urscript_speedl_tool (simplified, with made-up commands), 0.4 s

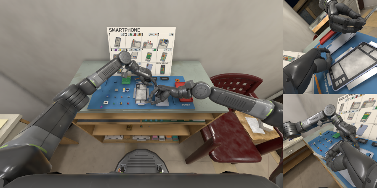R 54 425 278, -69 61 -39, -51 -3 86, 3, tips 14 38 124, 23 56 125, 6 55 125, -10 43 56, -22 41 51. L 35 479 441, 16 99 -1, -98 16 8, 0, tips 32 -78 94, 29 -110 121, 5 -40 64, -10 -37 59, -22 -37 55. Base. Head 0 50. Camera 494, 0 79 61, 100 0 0

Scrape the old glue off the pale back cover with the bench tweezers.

right: speedl(in_tool([-0.002, -0.048, -0.006, 0.00, 0.00, 0.00]), a=5)
right: rq_move(255)
right: set_thumb([0.000, 0.000, 0.000])
right: set_index([0.000, 0.000, 0.000])
right: set_middle([0.000, 0.000, 0.000])
right: set_ring([0.000, 0.000, 0.000])
right: set_little([0.000, 0.000, 0.000])
left: speedl(in_tool([0.000, 0.000, 0.000, 0.00, 0.00, 0.00]), a=5)
left: rq_move(255)
left: set_thumb([0.000, 0.000, 0.000])
left: set_index([-0.002, 0.000, 0.002])
left: set_middle([0.000, 0.000, 0.000])
left: set_ring([0.000, 0.000, 0.000])
left: set_little([0.000, 0.000, 0.000])
set_base([0.000, 0.000, 0.000])
set_head([0.00, 0.00])
